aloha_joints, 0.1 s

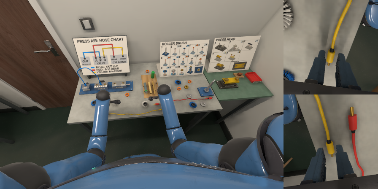R joints -6 8 100 -10 -109 93, 477 -214 42, 0 -17 -99, 100 -1 0, 23. L joints -6 8 98 -11 -107 92, 480 215 32, 0 18 -98, -100 0 0, 24. Torso joints 691. Base. Camera 101 -7 804, 55 -6 -83, -10 -99 0
[-0.098, 0.137, 1.713, -0.184, -1.861, 1.613, 0.25, -0.096, 0.135, 1.746, -0.176, -1.896, 1.620, 0.25, 0.691, 0.000, 0.000, 0.000]

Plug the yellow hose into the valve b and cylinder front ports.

[-0.096, 0.129, 1.681, -0.183, -1.822, 1.609, 0.25, -0.097, 0.125, 1.707, -0.173, -1.848, 1.630, 0.25, 0.691, 0.000, 0.000, 0.000]
